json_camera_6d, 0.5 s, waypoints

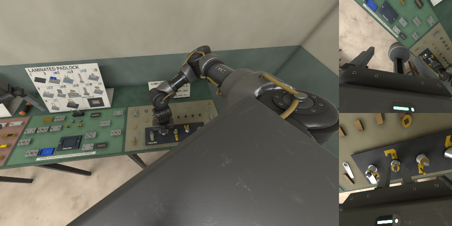R -35 112 755, 0 54 84, 99 -9 6, 28. L -477 10 394, 0 54 84, 81 -49 31, 110. Head -36 58. Camera 745, 0 -53 -85
{"right": {"position": [-0.035, 0.112, 0.755], "rotation": [-0.110, -0.839, 0.533, 0.994, -0.090, 0.062], "gripper": 0.028}, "left": {"position": [-0.477, 0.010, 0.394], "rotation": [-0.584, -0.686, 0.435, 0.812, -0.494, 0.312], "gripper": 0.110}, "head": [-0.624, 1.007]}

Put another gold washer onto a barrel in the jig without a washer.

{"right": {"position": [-0.013, 0.070, 0.746], "rotation": [-0.216, -0.890, 0.402, 0.975, -0.173, 0.142], "gripper": 0.032}, "left": {"position": [-0.477, 0.009, 0.394], "rotation": [-0.585, -0.685, 0.434, 0.811, -0.495, 0.313], "gripper": 0.110}, "head": [-0.622, 1.007]}
